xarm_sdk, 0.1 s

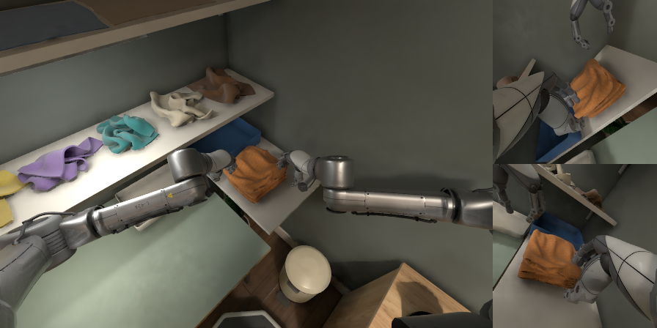R 584 -177 1030, 17 14 -98, 91 35 21, 58, tips 13 13 134, 24 87 135, 7 89 135, -11 91 132. L 601 47 1028, 25 6 -97, -63 76 -12, 35, tips 14 -25 134, 24 -76 136, 7 -77 135, -12 -77 131. Base. Camera 133 -6 1632, 65 -4 -76, -6 -100 0
right.set_servo_cartesian([584.0, -176.9, 1030.1, 167.8, -3.6, 111.6])
right.set_gripper_position(478)
right.move_thumb(12.5, 13.3, 133.6)
right.move_index(24.5, 86.6, 134.9)
right.move_middle(6.6, 89.2, 135.3)
right.move_ring(-11.4, 91.4, 131.5)
left.set_servo_cartesian([600.5, 47.2, 1028.3, -172.8, 13.3, -138.6])
left.set_gripper_position(287)
left.move_thumb(14.4, -25.3, 134.1)
left.move_index(24.5, -76.1, 135.5)
left.move_middle(6.8, -76.9, 135.5)
left.move_ring(-11.5, -76.9, 131.3)
base.move(0.0, 0.0, 0.0)

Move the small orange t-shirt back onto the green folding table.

right.set_servo_cartesian([582.4, -168.3, 1027.4, 163.9, -2.6, 105.8])
right.set_gripper_position(424)
right.move_thumb(13.4, 17.4, 134.0)
right.move_index(24.5, 83.3, 135.8)
right.move_middle(6.6, 85.3, 135.2)
right.move_ring(-11.4, 86.4, 131.5)
left.set_servo_cartesian([604.2, 46.6, 1025.5, -172.1, 13.2, -139.0])
left.set_gripper_position(291)
left.move_thumb(14.6, -25.4, 134.1)
left.move_index(24.7, -75.5, 135.4)
left.move_middle(6.7, -76.9, 135.5)
base.move(-0.1, 0.0, 0.0)
